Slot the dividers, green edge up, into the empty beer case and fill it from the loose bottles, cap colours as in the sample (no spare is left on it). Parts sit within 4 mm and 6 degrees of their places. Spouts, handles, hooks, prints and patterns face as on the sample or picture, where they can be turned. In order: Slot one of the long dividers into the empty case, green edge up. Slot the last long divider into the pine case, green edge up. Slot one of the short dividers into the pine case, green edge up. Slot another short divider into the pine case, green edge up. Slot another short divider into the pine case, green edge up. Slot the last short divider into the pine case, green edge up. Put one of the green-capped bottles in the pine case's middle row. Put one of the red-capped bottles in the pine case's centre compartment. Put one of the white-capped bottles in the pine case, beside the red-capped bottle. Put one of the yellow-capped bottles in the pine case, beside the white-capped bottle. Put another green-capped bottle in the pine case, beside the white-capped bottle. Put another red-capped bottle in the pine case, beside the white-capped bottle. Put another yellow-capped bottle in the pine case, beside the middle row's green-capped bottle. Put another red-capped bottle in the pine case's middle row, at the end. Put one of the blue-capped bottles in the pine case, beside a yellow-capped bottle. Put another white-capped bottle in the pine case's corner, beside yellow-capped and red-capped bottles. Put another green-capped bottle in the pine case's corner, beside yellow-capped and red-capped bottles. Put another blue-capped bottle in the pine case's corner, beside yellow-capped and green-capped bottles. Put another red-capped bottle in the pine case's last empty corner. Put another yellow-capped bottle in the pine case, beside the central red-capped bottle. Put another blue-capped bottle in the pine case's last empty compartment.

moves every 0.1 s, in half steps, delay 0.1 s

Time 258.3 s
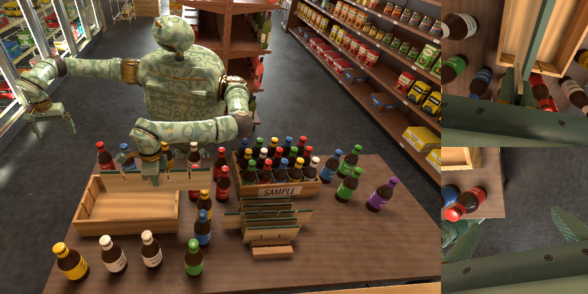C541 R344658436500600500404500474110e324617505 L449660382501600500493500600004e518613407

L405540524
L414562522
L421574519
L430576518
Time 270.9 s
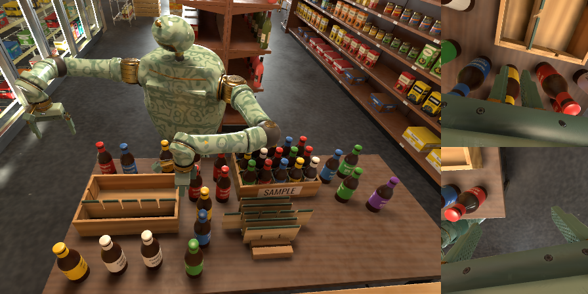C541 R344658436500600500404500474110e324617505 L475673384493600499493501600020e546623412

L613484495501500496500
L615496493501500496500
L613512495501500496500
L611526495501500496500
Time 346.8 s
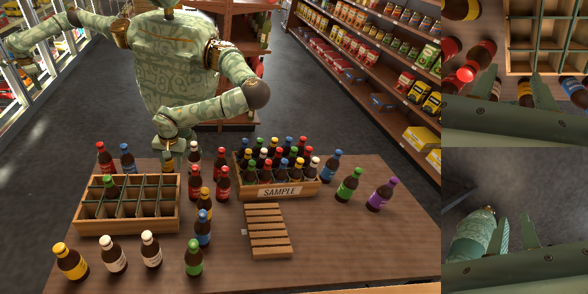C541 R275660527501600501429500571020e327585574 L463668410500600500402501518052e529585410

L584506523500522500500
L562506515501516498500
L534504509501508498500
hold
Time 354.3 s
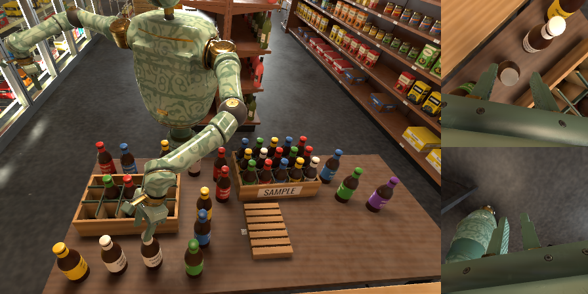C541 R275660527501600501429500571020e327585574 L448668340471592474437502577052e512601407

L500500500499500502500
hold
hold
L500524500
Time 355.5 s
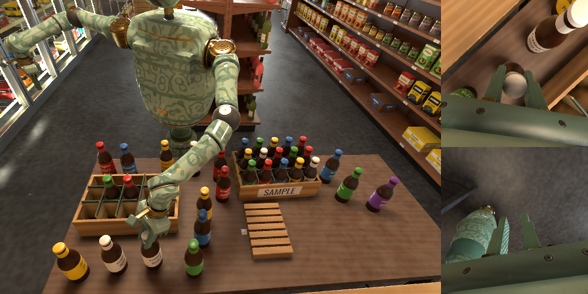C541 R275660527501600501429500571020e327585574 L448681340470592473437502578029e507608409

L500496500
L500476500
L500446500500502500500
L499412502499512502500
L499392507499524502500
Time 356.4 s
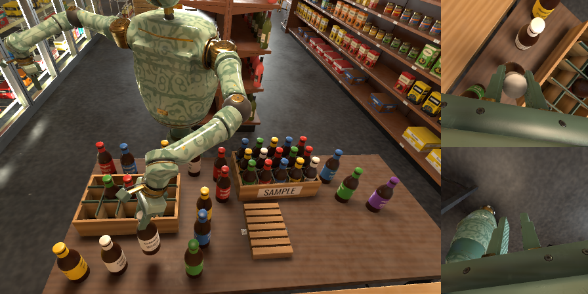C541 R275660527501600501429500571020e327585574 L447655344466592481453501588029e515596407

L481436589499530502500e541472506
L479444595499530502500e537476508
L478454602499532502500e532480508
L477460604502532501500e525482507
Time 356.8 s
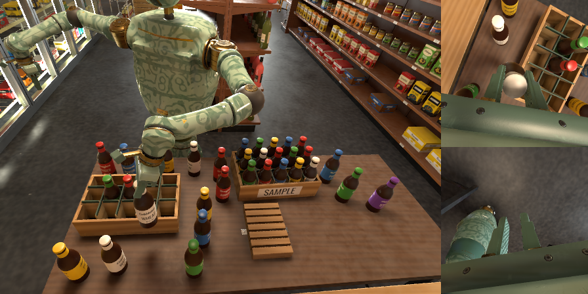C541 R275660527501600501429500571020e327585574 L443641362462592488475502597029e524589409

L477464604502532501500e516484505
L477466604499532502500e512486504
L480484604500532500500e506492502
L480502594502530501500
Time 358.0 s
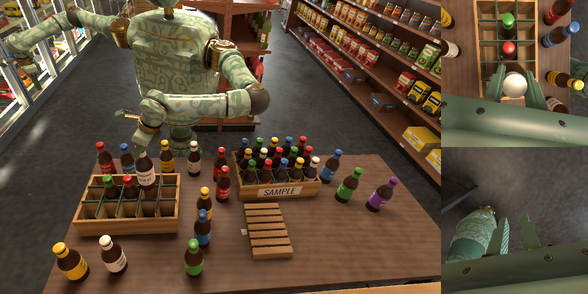C541 R275660527501600501429500571020e327585574 L435641398461592506517501598029e528590410

L502544501
L502564501
L502574501
L502582501
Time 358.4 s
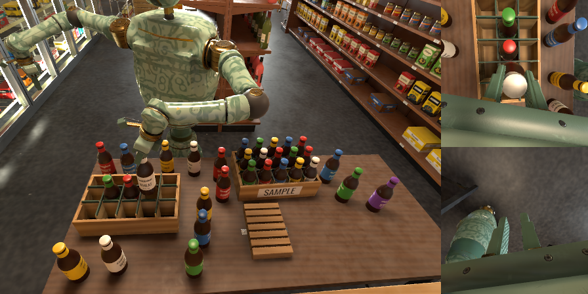C541 R275660527501600501429500571020e327585574 L435650398460592506517501598029e527595410

L502584501
L503584502
L504578501
L502558501
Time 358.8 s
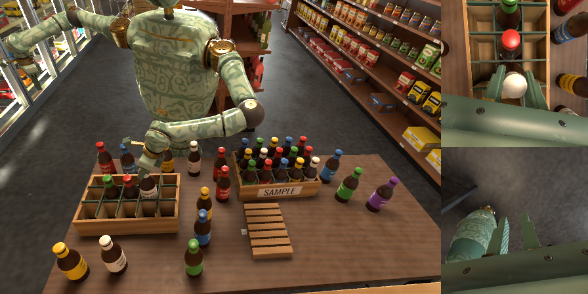C541 R275660527501600501429500571020e327585574 L435669398460592506518502598029e526605411

L502538501
L502520501
L502512501500500500523
hold
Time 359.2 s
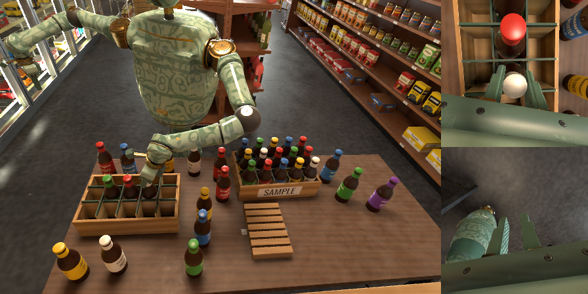C541 R275660527501600501429500571020e327585574 L435679398461592506518501598029e524610412

hold
hold
hold
hold
L502474501
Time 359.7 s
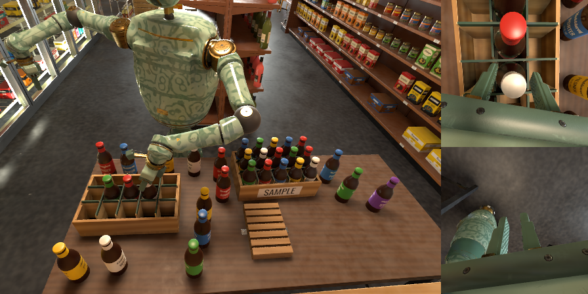C541 R275660527501600501429500571020e327585574 L435680398460592506518501598052e524610412

L504448501e509466492
L521432496500500497500
L545432492499500492500
L574456487498500486500
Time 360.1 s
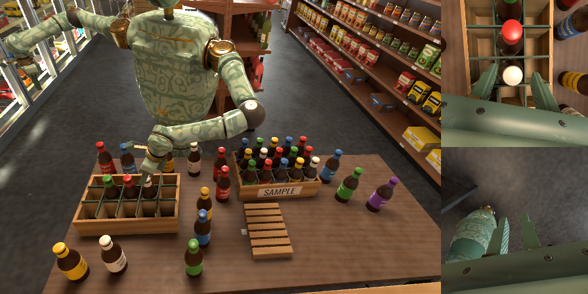C541 R275660527501600501429500571020e327585574 L438669397462592505518501598052e527604411

L598488483498500480500
L606506479497500478500
L607510480499500476500
L607510480497500475500
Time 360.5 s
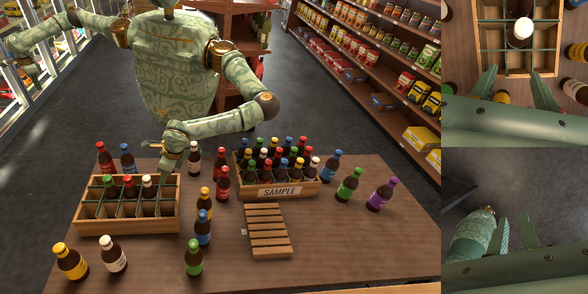C541 R275660527501600501429500571020e327585574 L458666393475597504517501598052e538598414

L607510480496500476500
L609510481496500476500
L606510482497500478500
L586508484498500480500
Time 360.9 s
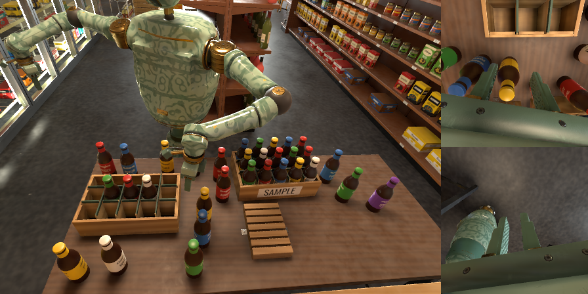C541 R275660527501600501429500571020e327585574 L482668389492600501517501598052e548596420

L563506488500500484500
L533502493499500492500
hold
hold
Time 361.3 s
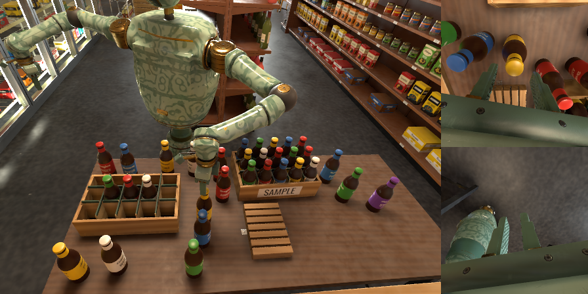C541 R275660527501600501429500571020e327585574 L493669387500600500517500598052e552595423

hold
hold
L500524500
L500548500
L500558500e486516492
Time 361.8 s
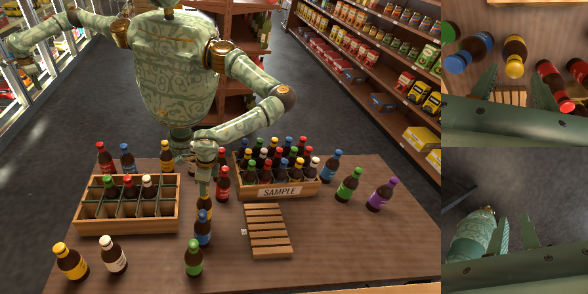C541 R275660527501600501429500571020e327585574 L493672387501600500517500598052e552596423

L500554500
L500532500
L500512503500500500460
L500502500500500500460
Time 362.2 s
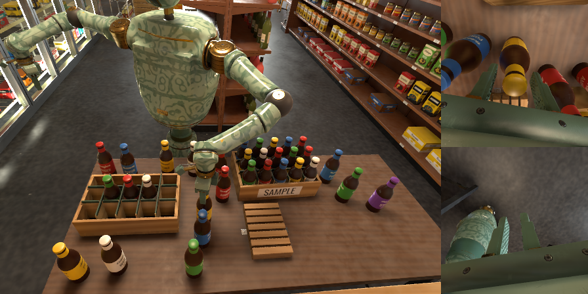C541 R275660527501600501429500571020e327585574 L493682387501600500517500598035e550599421

L500502500500500500465
hold
L500498500
L500474500
L500444500
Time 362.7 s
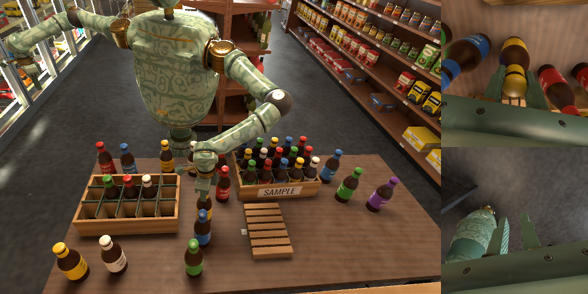C541 R275660527501600501429500571020e327585574 L493682387501600500517500598030e550599421

L497410500499496502500
L496390502499490502500
L483386505497488500500
L465394508497488500500
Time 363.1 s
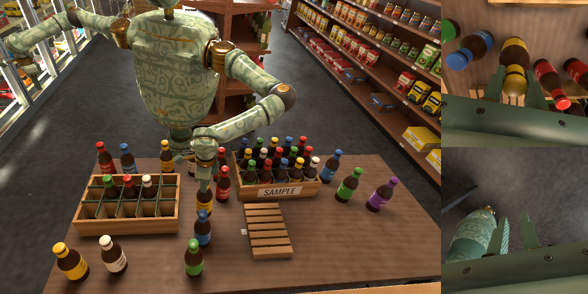C541 R275660527501600501429500571020e327585574 L492666388501600501514499599030e552593423

L442408516499488502500
L423422524499486502500
L412434528499486502500e442464464
L407446531499488502500e432458464
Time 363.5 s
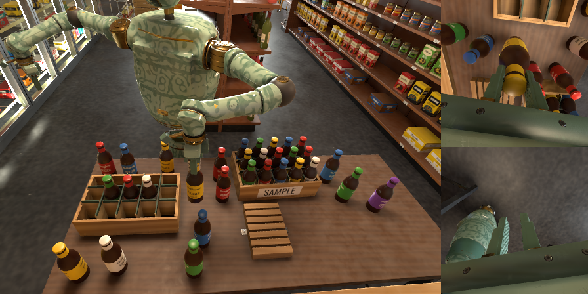C541 R275660527501600501429500571020e327585574 L481646391501600500504500600030e547586419

L403458533499488502500
L407470531499488502500
L433498524500490500500
L463524512500492500500
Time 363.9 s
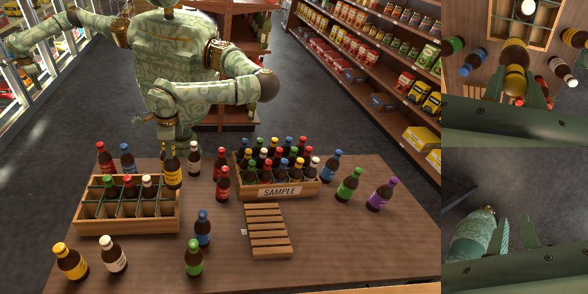C541 R275660527501600501429500571020e327585574 L461638397501600499494501600030e531579411

L488522506
hold
L502496501
hold
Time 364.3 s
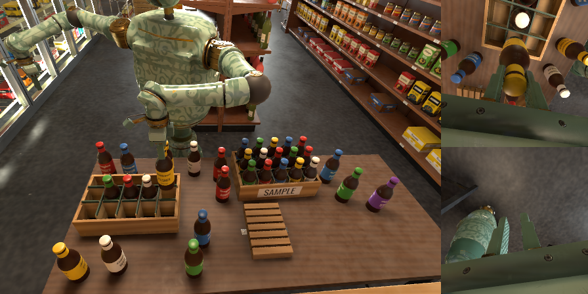C541 R275660527501600501429500571020e327585574 L456642399501600499491501600030e526580410

L500500500
L502518501500498500500
L502542501500496500500
L502562501500494500500
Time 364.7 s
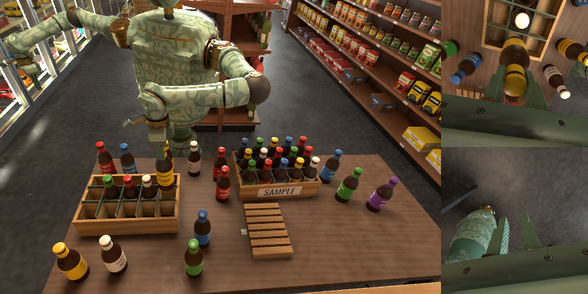C541 R275660527501600501429500571020e327585574 L455644399501600499490501600030e526581409

L502574501500492500500
L502580501501492498500
L502582501
L502580501
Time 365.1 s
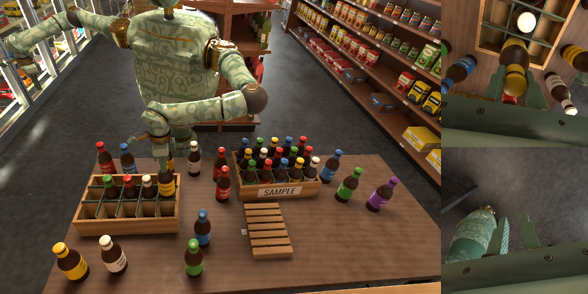C541 R275660527501600501429500571020e327585574 L456660399501600499485501599030e525590409

L502574501
L503558502
L502538501
L500518503
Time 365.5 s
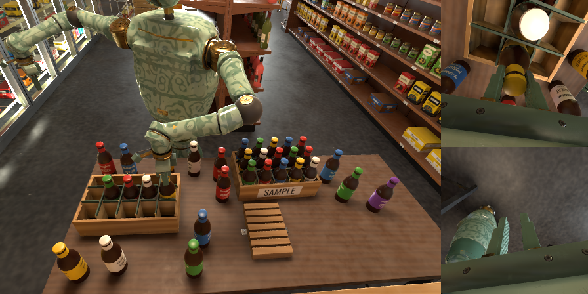C541 R275660527501600501429500571020e327585574 L456677399501600499485501599030e523599409

L500510503500498500522
hold
hold
hold
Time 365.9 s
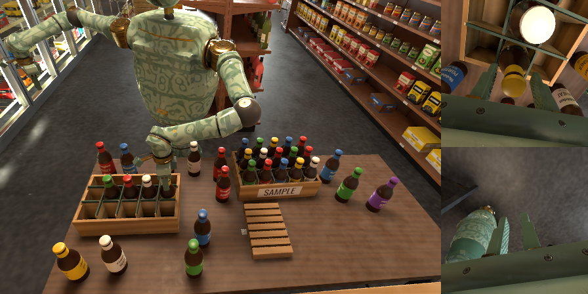C541 R275660527501600501429500571020e327585574 L456680399501600499484501599052e523601409

hold
hold
L500474500
L504448495
L513434477499498504500
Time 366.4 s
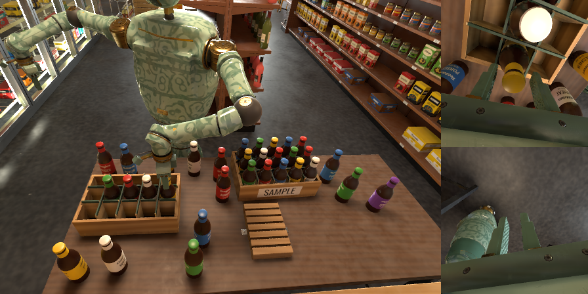C541 R275660527501600501429500571020e327585574 L456676399501600499484501599052e523600409

L521434453497494508500
L533460429494490511500
L541490412495486513500
L544504405493486515500
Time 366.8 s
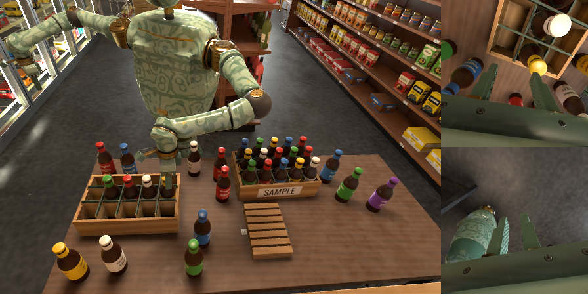C541 R275660527501600501429500571020e327585574 L461665387495600496479503598052e530594411

L543504404492486517500
L541504405491484518500
L543506407491484518500
L544506405494484518500
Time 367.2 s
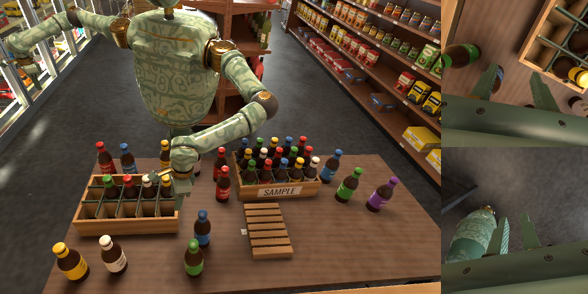C541 R275660527501600501429500571020e327585574 L470666366483598490467504594052e536597413

L543504404494486518500
L541506405494486518500
L539506408494486518500
L533504422493488515500
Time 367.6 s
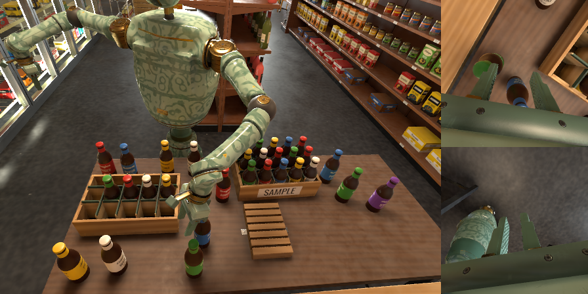C541 R275660527501600501429500571020e327585574 L481668343470594483456502590052e533602413

L523502444496490512500
L512500471
hold
hold
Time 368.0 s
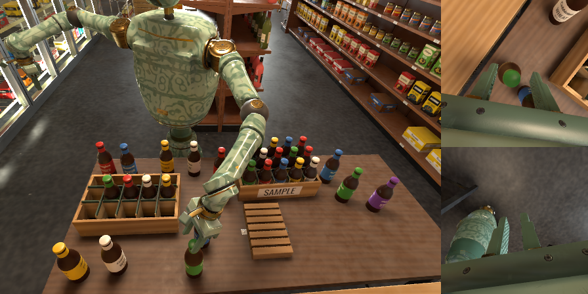C541 R275660527501600501429500571020e327585574 L484668335465592480452501588052e529604412

L500500500
hold
L500500500
L500504500
L500524500
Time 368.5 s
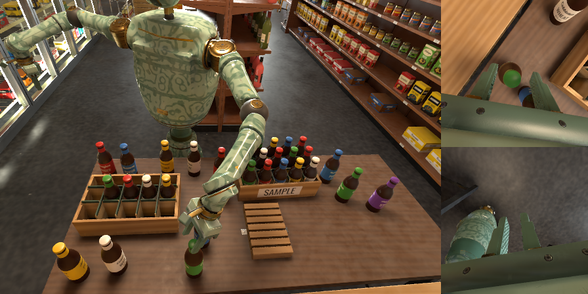C541 R275660527501600501429500571020e327585574 L484668335466592480452501588052e529604412

L499546502
L499556502
L500554500e480520500
L500534500
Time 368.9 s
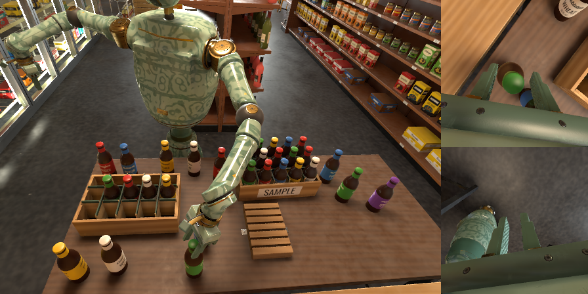C541 R275660527501600501429500571020e327585574 L484678335466592480452501588052e526608412

L500510500500500500460
L502502501500500500460
L502502501500500500460
hold
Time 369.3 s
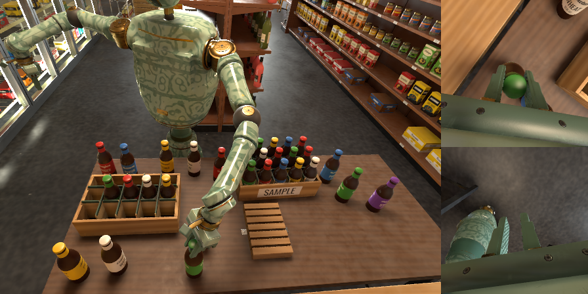C541 R275660527501600501429500571020e327585574 L484681335465592480452501588029e524609412

L500498500
L502476501
L502448501500502500500
L499426502499514502500
L496418505497528500500
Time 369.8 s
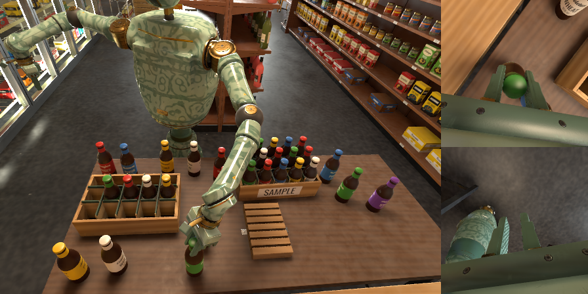C541 R275660527501600501429500571020e327585574 L484676335466592481452501588029e527607412

L494420508497536500500
L489422511499538502500
L480430520499538502500
L469436529499538502500
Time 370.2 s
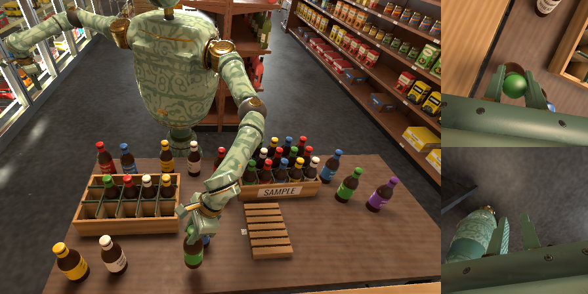C541 R275660527501600501429500571020e327585574 L483661337462592489475501597029e527601411

L462446539499540502500
L455454544499540502500
L452464549499538502500e498482496
L450466550499538502500
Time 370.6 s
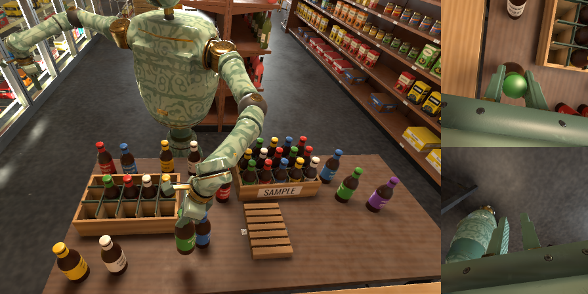C541 R275660527501600501429500571020e327585574 L475650344461592501503501600029e527597410

L452468551500540500500
L449468552499540502500
L448470550499538502500
L450470550502538501500
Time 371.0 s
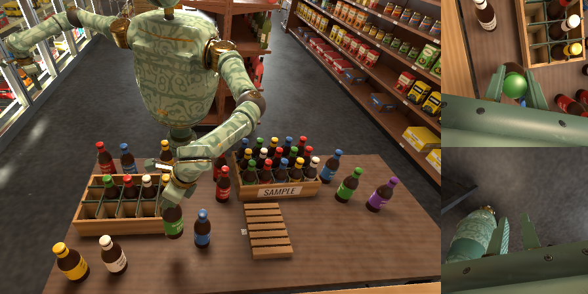C541 R275660527501600501429500571020e327585574 L465644355463592512532501595029e525595409

L452470551500540500500
L452470549499540502500
L452470549499538502500
L453470550499538502500
